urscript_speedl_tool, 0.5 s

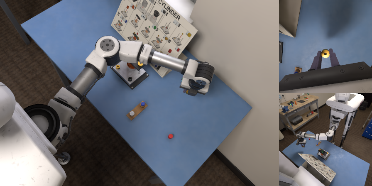R 302 929 407, 4 99 12, 96 -1 -28, 25. Base. Camera 1021, 7 92 39, 100 -8 0

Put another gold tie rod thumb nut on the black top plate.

speedl(in_tool([0.078, -0.219, -0.068, 0.08, 0.01, -0.70]), a=5)
rq_move(210)
set_base([0.000, 0.000, 0.000])
